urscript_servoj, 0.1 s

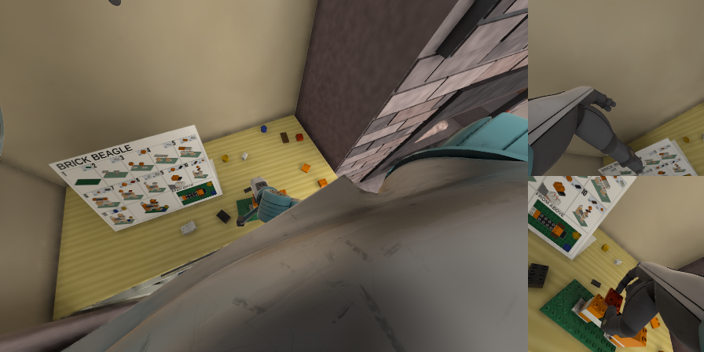R joints -8 20 -43 125 -28 -85 63, 301 -136 827, 0 0 -100, 95 -30 0, 16, tips 17 25 107, 18 67 108, 6 45 63. L joints 98 -13 -37 63 26 -115 43, 542 -31 1323, 0 0 -100, -100 0 0, 96, tips 15 12 123, 21 -106 124, 4 -106 125. Torso joints 380. Base. Camera 100 -33 1417, 40 -25 -88, -53 -85 0
servoj([-0.1354, 0.3449, -0.7549, 2.1752, -0.4801, -1.4878, 1.0972]) # right
rq_move(213) # right
set_thumb([0.017, 0.025, 0.107]) # right
set_index([0.018, 0.067, 0.108]) # right
set_middle([0.006, 0.045, 0.063]) # right
servoj([1.7132, -0.2275, -0.6424, 1.1024, 0.4613, -2.0079, 0.7589]) # left
rq_move(0) # left
set_thumb([0.015, 0.012, 0.123]) # left
set_index([0.021, -0.106, 0.124]) # left
set_middle([0.004, -0.106, 0.125]) # left
set_torso([0.380])
set_base([0.000, 0.000, 0.0000])

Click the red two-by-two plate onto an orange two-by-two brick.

servoj([-0.1327, 0.3178, -0.7643, 2.1120, -0.5008, -1.4550, 1.1253]) # right
rq_move(254) # right
set_thumb([0.018, 0.039, 0.101]) # right
set_index([0.019, 0.053, 0.101]) # right
set_middle([0.006, 0.044, 0.063]) # right
servoj([1.7125, -0.2279, -0.6427, 1.1019, 0.4612, -2.0066, 0.7592]) # left
set_base([0.000, 0.000, -0.0001])
